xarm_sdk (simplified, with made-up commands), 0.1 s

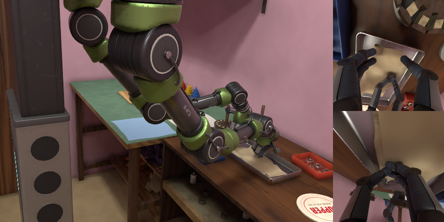R 764 35 824, 24 39 -89, -97 10 -22, 0, tips 0 -1 143, 12 2 144, -12 2 146. L 718 129 854, 0 0 -100, 98 21 0, 53, tips 0 36 145, 12 -35 147, -12 -35 147. Base. Camera -206 -837 1445, 46 82 -35, 88 -47 6
right.set_servo_cartesian([763.6, 34.6, 824.0, -166.3, 23.9, -90.4])
right.set_gripper_position(0)
right.move_thumb(0.0, -0.5, 143.1)
right.move_index(11.5, 1.9, 144.1)
right.move_middle(-11.5, 2.2, 145.7)
left.set_servo_cartesian([717.6, 128.7, 854.3, 180.0, -0.2, 102.3])
left.set_gripper_position(360)
left.move_thumb(0.0, 35.8, 145.4)
left.move_index(11.5, -34.7, 146.6)
left.move_middle(-11.5, -34.8, 146.7)
base.move(0.0, 0.0, 0.0)

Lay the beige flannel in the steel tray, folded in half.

right.set_servo_cartesian([762.8, 34.4, 820.8, -166.6, 23.9, -90.5])
right.move_thumb(0.0, 16.0, 133.2)
right.move_index(11.5, -9.7, 138.2)
right.move_middle(-11.5, -12.6, 137.9)
left.set_servo_cartesian([719.7, 129.0, 847.4, 180.0, -0.2, 102.3])
left.set_gripper_position(363)
left.move_thumb(0.0, 35.6, 145.5)
left.move_index(11.5, -34.6, 146.6)
left.move_middle(-11.5, -34.7, 146.8)
base.move(0.0, -0.2, 0.0)
